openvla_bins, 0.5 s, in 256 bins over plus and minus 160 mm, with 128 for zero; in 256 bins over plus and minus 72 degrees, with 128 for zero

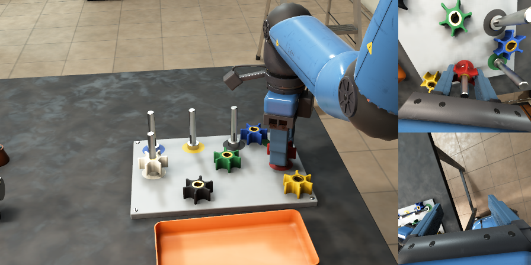R 365 -131 974, -15 66 74, 98 18 5, 94. L 144 30 968, 3 86 52, 34 -49 80, 44. Camera 571, -3 -86 -52

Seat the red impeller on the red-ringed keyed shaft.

128 128 128 128 128 128 255 128 134 131 128 128 128 93
